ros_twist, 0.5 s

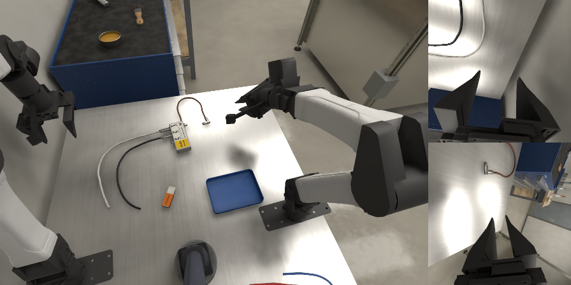R 385 -237 119, 75 15 -64, 57 36 74, 24. L 397 295 128, 8 0 -100, 1 100 0, 75. Camera -90 -20 636, 56 -16 -81, -27 -96 0

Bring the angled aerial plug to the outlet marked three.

right_twist: {linear: {x: 0.077, y: 0.090, z: -0.041}, angular: {x: -0.98, y: 0.27, z: 0.87}}
right_gripper: {position: 0.024}
left_twist: {linear: {x: 0.000, y: 0.000, z: 0.000}, angular: {x: 0.00, y: 0.00, z: 0.00}}
left_gripper: {position: 0.075}
